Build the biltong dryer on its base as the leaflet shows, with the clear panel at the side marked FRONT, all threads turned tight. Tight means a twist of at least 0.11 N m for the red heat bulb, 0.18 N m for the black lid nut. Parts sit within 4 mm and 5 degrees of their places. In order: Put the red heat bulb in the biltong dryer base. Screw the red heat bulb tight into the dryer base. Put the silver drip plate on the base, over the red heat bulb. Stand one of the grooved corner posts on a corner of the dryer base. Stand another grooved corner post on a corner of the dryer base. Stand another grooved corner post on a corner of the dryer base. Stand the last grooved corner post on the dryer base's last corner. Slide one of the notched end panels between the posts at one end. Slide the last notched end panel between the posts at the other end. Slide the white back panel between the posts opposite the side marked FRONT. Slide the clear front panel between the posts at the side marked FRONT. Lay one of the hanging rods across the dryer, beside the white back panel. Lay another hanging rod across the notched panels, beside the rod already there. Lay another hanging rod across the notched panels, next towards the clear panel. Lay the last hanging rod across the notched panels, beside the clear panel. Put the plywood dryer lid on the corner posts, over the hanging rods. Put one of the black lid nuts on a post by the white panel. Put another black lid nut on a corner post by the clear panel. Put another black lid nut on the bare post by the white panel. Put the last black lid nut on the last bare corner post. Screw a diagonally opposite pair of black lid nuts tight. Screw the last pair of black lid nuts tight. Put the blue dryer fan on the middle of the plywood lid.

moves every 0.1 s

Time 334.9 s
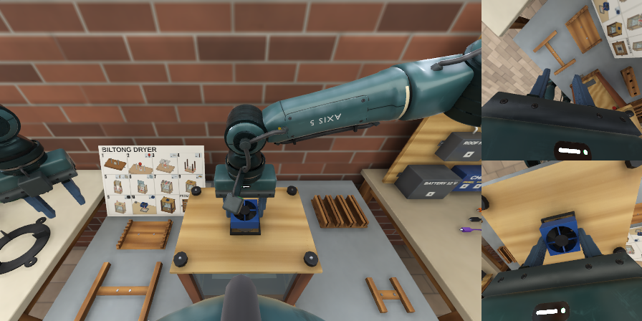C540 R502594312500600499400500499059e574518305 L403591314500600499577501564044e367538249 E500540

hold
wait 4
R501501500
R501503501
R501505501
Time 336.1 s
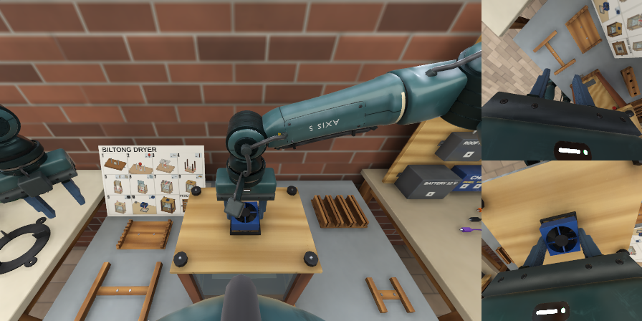C540 R503597312500600500400500499059e574519305 L403591314500600499577501564044e367538249 E500540

R500505500
R500505500
R500504500
R500504500
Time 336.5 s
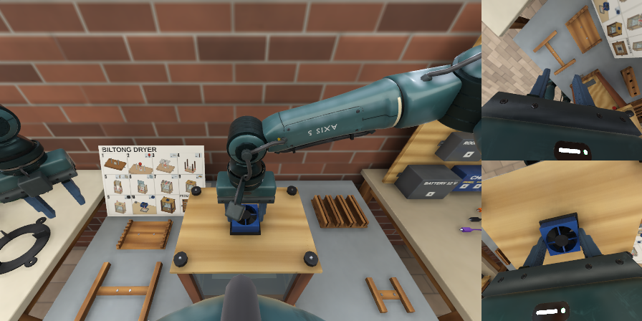C540 R503599312500600499400500499059e574520306 L403591314500600499577501564044e367538249 E500540

R500505500
R500504500
R500500500
hold
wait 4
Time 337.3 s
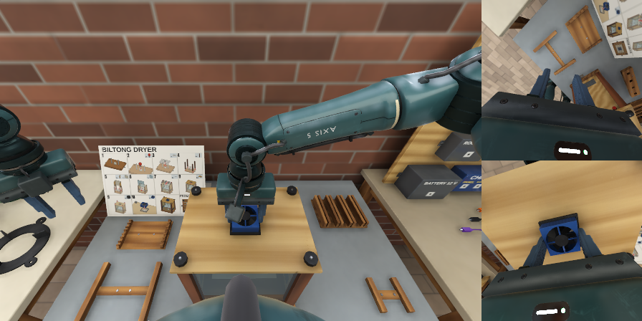C540 R503600312500600500400500499059e574521306 L403591314500600499577501564044e367538249 E500540

R500500500500500500517
hold
hold
hold
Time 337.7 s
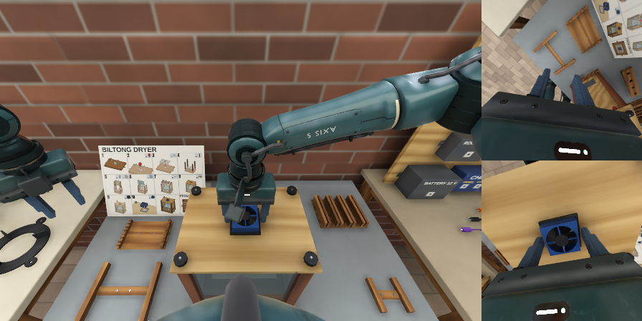C540 R503600312500600500400500499073e574521306 L403591314500600499577501564044e367538249 E500540

hold
hold
R502487500500499500500
R505475500500496500524
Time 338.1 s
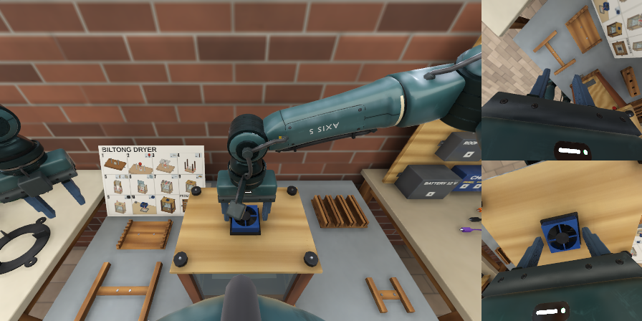C540 R503597312500600500400500498076e575520305 L403591314500600499577501564044e367538249 E500540

R514475500500489500500
R524483500500481500500
R534491501500473500500
R540498501500468500500
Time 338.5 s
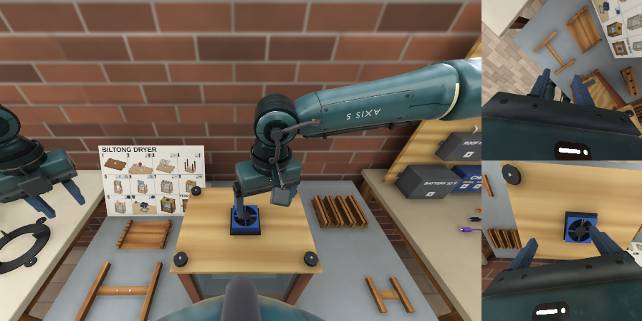C540 R515590313500600500406500466100e586517301 L403591314500600499577501564044e367538249 E500540

R543501501500466500500
R544501500500465499500
R544500500500465499500e539506476
R544501501500465500500e537506473
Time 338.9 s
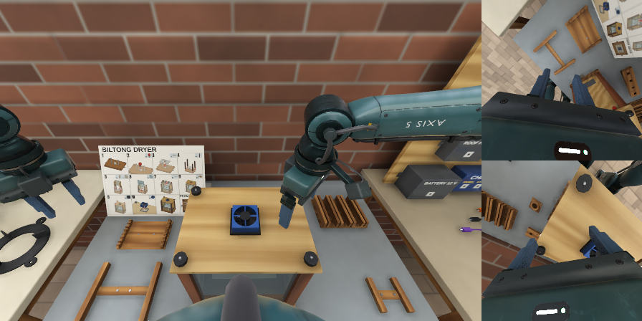C540 R534590313500600500436500423100e603521292 L403591314500600499577501564044e367538249 E500540

R544501501500464500500
R544501501500464499500
R544500500500465499500
R544500500500465499500
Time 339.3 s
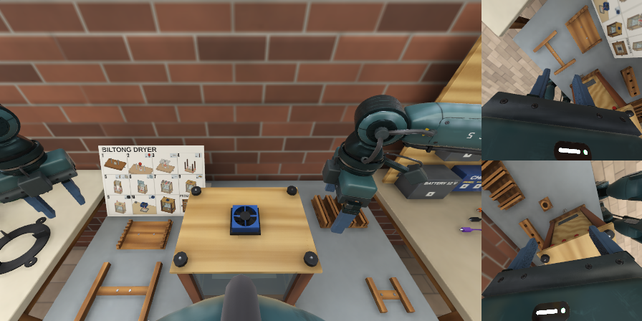C540 R554591313499600500485500401100e618526279 L403591314500600499577501564044e367538249 E500540

R543501501500464499500
R543501501499464500500
R544500501499465500500e518509468
R544500501500465499500e515507469
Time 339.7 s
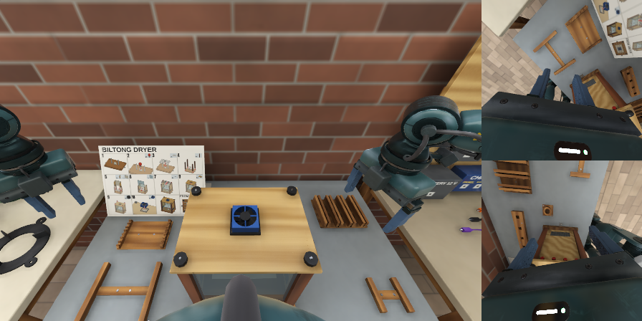C540 R573591313499600499537500407100e628531264 L403591315500600499577501564044e367538249 E500540

R543501500501465499500e512509471
R543501500500465499500e510509473
R540500501500467499500
R536500501500470500500
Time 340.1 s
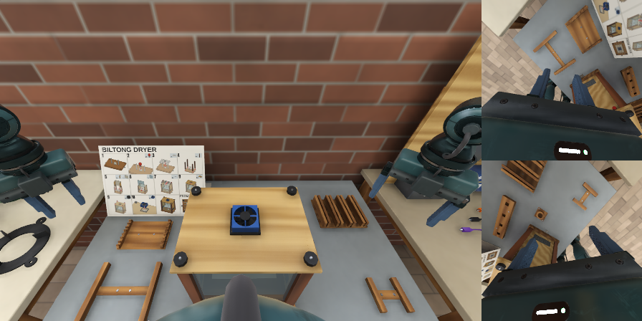C540 R591591314500600500578500437100e632535252 L403591315500600499577501564044e367538249 E500540

R526501500500478500500
R517501500500486499500
R509500500500493499500
hold
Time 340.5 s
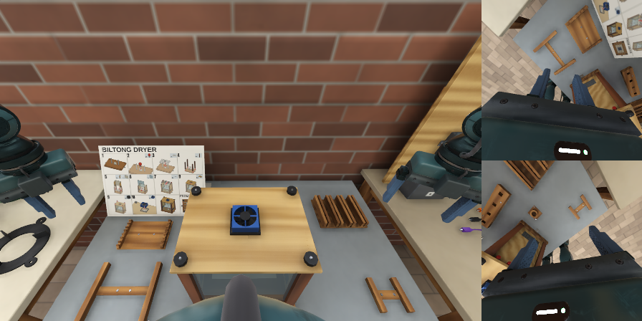C540 R598591314500600500588500452100e633537247 L403591314500600499577501564044e367538249 E500540

hold
hold
hold
hold
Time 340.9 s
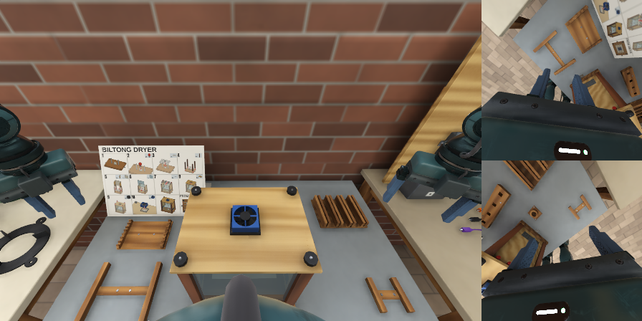C540 R598591314500600500588500452100e633537247 L403591314500600499577501564044e367538249 E500540

hold
hold
hold
hold
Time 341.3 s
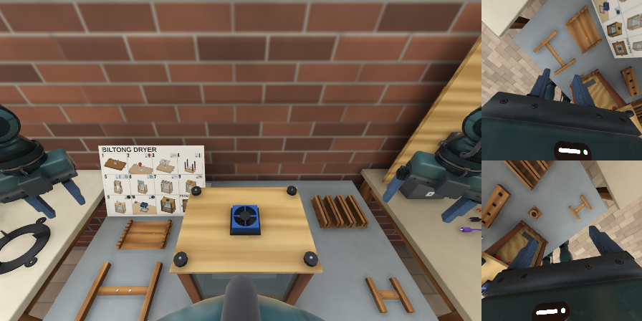C540 R598591314500600500588500452100e633537247 L403591314500600499577501564044e367538249 E500540

done
